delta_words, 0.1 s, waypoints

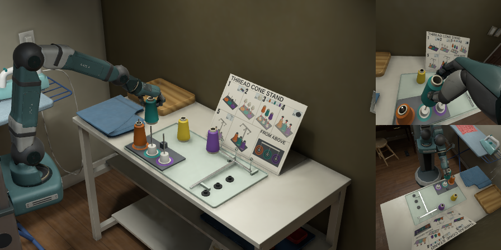R -162 1017 1918, -4 90 44, 99 0 10, 37, tips 15 19 124, 23 71 125, 5 71 125. Base. Camera 1274, -1 50 86, 100 1 0

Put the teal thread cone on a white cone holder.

R left 6 down 10 tipaway 0 close 15t502526493i499486497m500487496
